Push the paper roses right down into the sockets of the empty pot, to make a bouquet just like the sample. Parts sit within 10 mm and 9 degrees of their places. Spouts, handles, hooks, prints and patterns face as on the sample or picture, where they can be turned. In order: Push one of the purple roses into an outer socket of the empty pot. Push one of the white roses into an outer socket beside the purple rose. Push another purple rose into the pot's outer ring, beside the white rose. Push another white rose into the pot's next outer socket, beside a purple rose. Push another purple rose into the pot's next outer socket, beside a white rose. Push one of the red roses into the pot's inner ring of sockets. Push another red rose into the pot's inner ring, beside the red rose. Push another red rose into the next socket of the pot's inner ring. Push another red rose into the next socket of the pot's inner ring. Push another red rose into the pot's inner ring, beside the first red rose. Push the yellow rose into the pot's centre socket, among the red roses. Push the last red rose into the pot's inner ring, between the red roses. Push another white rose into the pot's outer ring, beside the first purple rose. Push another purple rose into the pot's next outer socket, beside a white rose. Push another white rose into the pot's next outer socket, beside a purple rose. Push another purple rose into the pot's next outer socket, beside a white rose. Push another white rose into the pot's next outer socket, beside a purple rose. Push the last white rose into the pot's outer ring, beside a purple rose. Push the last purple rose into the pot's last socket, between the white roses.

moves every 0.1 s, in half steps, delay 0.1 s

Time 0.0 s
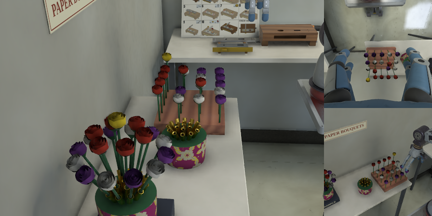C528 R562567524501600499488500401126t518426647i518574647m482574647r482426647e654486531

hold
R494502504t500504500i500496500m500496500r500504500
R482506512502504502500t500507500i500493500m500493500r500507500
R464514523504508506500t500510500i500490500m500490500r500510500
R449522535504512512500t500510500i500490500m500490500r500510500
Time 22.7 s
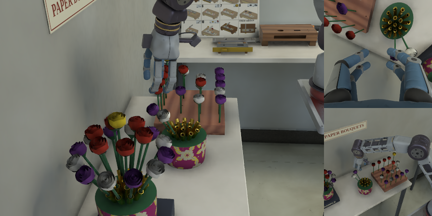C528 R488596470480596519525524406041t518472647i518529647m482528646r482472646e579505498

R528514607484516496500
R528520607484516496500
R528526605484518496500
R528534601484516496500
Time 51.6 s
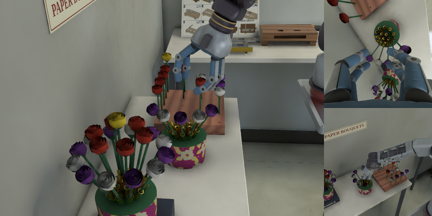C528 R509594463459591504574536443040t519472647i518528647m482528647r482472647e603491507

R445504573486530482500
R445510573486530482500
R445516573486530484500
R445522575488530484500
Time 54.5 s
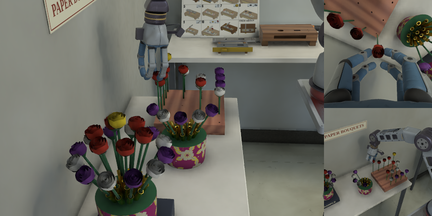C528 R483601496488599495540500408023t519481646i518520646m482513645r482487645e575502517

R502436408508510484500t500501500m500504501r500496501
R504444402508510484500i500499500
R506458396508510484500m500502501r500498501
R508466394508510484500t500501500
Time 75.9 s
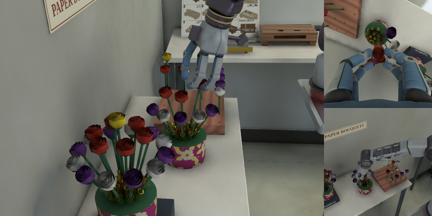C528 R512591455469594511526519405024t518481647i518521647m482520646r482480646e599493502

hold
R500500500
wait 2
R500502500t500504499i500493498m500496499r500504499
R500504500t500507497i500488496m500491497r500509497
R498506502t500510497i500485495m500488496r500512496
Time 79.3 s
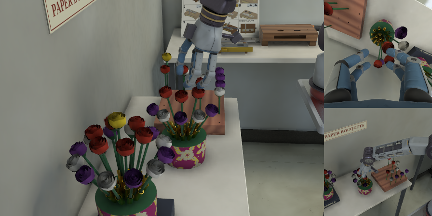C528 R509591461469595511526519405039t518472646i518527646m482528646r482473647e599493505

R506480514500500500500
R513478544498498498500
R515492576496500494500i500499500
R516510598492500490500
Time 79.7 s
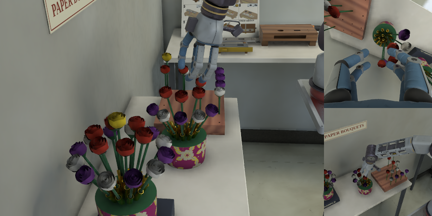C528 R511588467470595510526518405042t518472646i518530647m482528646r482473647e602491508

R514526606490500488500
R512536608490500488500
R510544604492500488500
R508550602492500488500
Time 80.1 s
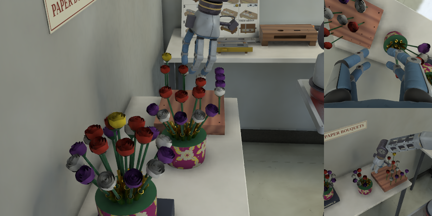C528 R514594489478597503527509404041t518472646i518529647m482528646r482473647e606488517

R508556596492500488500
R508562582494500490500
R505566562496500492500
R503558536498500496500
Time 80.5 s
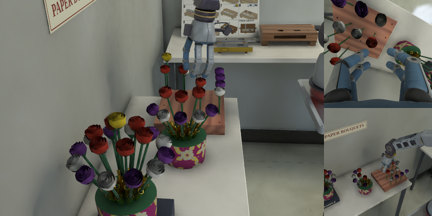C528 R516606507485599497528501404041t518472646i518529647m482528646r482473647e602489523

R500546514498500498500
R500526502
R500514500
hold
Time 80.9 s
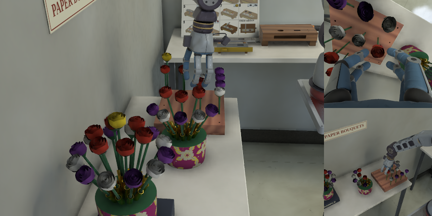C528 R516614510487599496528500404041t518472646i518529647m482528646r482473647e597491524

hold
hold
R498500498t500501500i500497500m500499500r500502500
R498502498t500505500i500494500m500495500r500505500
hold
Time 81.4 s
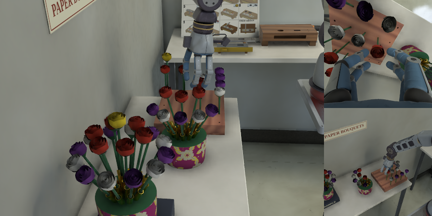C528 R516614510487599496528500404039t518473646i518527647m482528646r482473646e596491524

Rt500505500i500494500m500496500r500505500
Rt500501500i500499499m500499500r500501500
Rt500504499i500494498m500495499r500506499
R500498500t500507498i500489496m500490497r500510497
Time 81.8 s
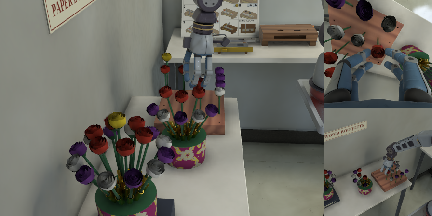C528 R516614510487599496528500404029t518477646i518522647m482523646r482478646e596491523

R500492500t500509497i500486496m500487496r500513496
R500480500
R500466500t500510497i500487496m500494498r500506498
R502442496500498502500t500509498i500488497m500497500
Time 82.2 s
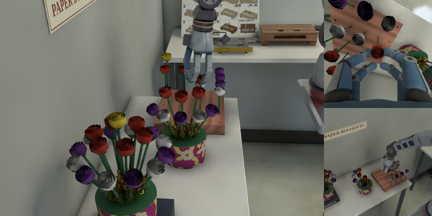C528 R516612510486599496528500404023t518479646i518519646m482511643r482490643e597491524

R502420486t500507498i500491498m500501501r500499501
R503412460498496508500t500504499i500494498m500504502r500495502
R503422434496494512500t500503499i500496499m500506502r500494502
R506430414494490516500t500502500i500497499m500506502r500494502
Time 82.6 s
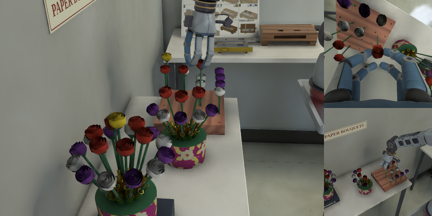C528 R516596504483598495530500405022t518481646i518518646m482512644r482489644e606488524

R504442406492490516500t500501500i500498500m500505502r500495502
R504452400492490516500t500501500i500499500m500504501r500496501
R502462396492490516500t500501500m500503501r500497501
R500480402494492514500i500499500m500503501r500497501
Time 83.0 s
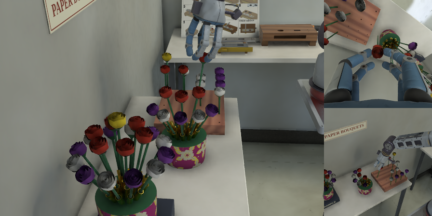C528 R517585484472595489536500407023t518480646i518519646m482518646r482483646e614486523

R496498414494494512500t501500500
R493518442496496506500i500500499
R491528470498498504500m500501500
R492524490
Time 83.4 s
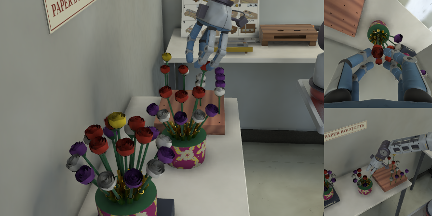C528 R516585469466593486540500408024t519479647i518519646m482520646r482481646e613486519

Rt499501500i500500501
R500502502r500499500
Ri500498501r500500499
Ri500497500m500499500r500501500
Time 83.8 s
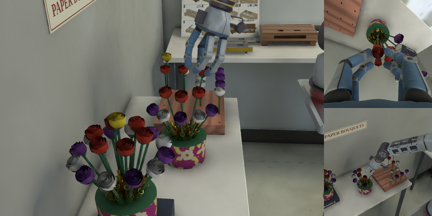C528 R515587469465593485540500408025t518480647i518521647m482520646r482481646e612487518

hold
Ri500498499
R496502498502500502500
R494504496504500502500
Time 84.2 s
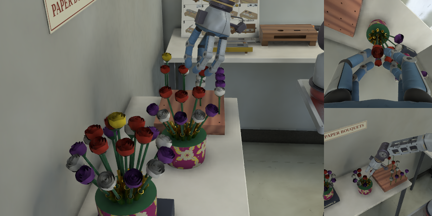C528 R515587469465593485540500408024t518479647i518520647m482520646r482482646e612487518

R494508496
R496510498
R496512500
R498510500
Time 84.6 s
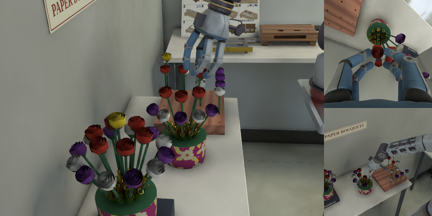C528 R514589468465593487540502408024t518479647i518520647m482520646r482482646e610487517

R498508500
hold
hold
R500500500
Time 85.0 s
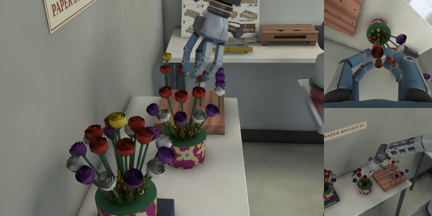C528 R513591468465593487540502408024t518479647i518520647m482520646r482482646e609487516

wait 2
R500502500t500505498i500494498m500496498r500504498
R500504498t500509497i500489497m500490497r500509497
R498506498t500511496i500486495m500488496r500512496
R498508500
R498510500i500486495m500495498
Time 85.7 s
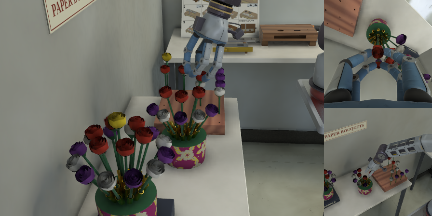C528 R513591468465593487540502408021t518482646i518518646m482510643r482491643e609488516

R498508500
hold
R500504500
hold
hold
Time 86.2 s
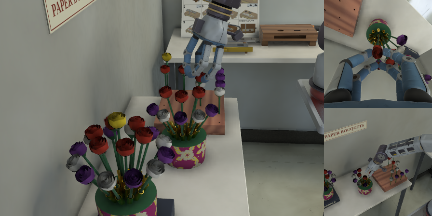C528 R513592468465593487540502408018t518482646i518516645m482508642r482493642e608488515

Rt500507498i500492498m500499500
R500500500t500502499i500497499r500501500
R500496500t500499500i500501500m500501500r500499500
R500490502
R502474508t500499500i500501500m500502500r500498500
R504460516t500499500
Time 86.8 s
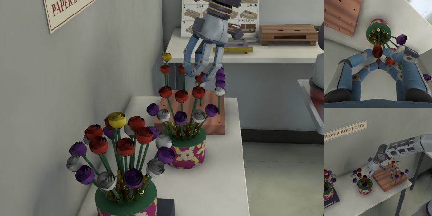C528 R513591468465593487540502408021t518481646i518518646m482509642r482493643e609488516

R499460530t500497500i500502500m500503500r500497500
R489474538t500493500i500507500m500512502r500487502
R487496530t500492500i500509500m500515503r500483503
R490514512m500514503r500485503
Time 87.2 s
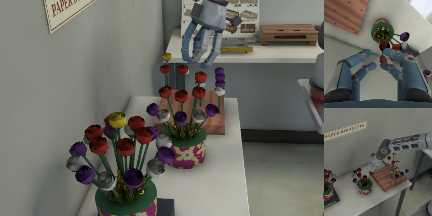C528 R512584474465593487540502408030t518476646i518522646m482516644r482485644e612486519

R494524500t500498501i500505501m500509502r500491502
R494526496r500495501
R494526496
R494528498
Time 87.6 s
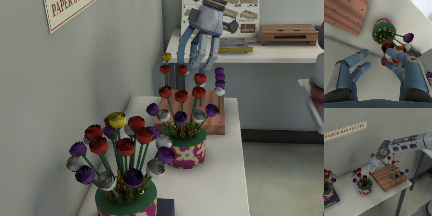C528 R511589475465593487540502408038t518472647i518526646m482527646r482473646e610487518

R496524498i500503501
R496518498
hold
R498508500i500504502
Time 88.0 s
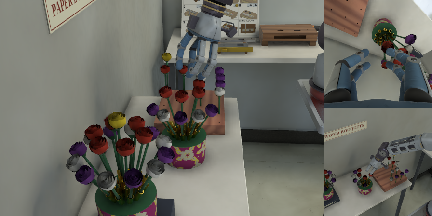C528 R510592474465593487540502408038t518472647i518526646m482527646r482472646e608488517

Ri500504502m500501500
Ri500504502
R500502500i500504502
R502492504
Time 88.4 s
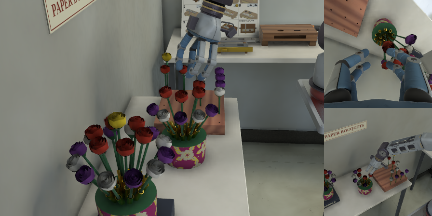C528 R510592474465593487540502408039t518472647i518528646m482528646r482472646e607488517

R502482514
R495478542502498498500i500500499
R483484568504498496500i500498499
R472496589504496494500
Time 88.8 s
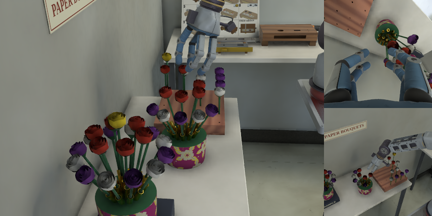C528 R509589480466593487541502409042t518472647i518530647m482528646r482472646e609487519

R468506597504494492500
R466516601504494490500i500499500
R466522599506494488500
R464526597506494488500
